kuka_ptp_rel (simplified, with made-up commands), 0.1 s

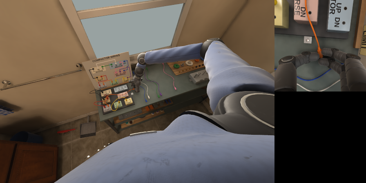R joints 67 45 -97 103 -61 -14 141, 658 -188 870, -1 19 -98, 100 3 0, 0, tips 0 -14 158, 15 12 160, -15 6 157. Torso joints 932. Base. Head -19 58. Camera 122 -30 1733, 49 -17 -85, -33 -94 0

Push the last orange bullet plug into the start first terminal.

PTP_REL {A1 0.02, A2 0.08, A3 -0.04, A4 -0.20, A5 -0.27, A6 0.11, A7 -0.17}
GRIP(0.0)
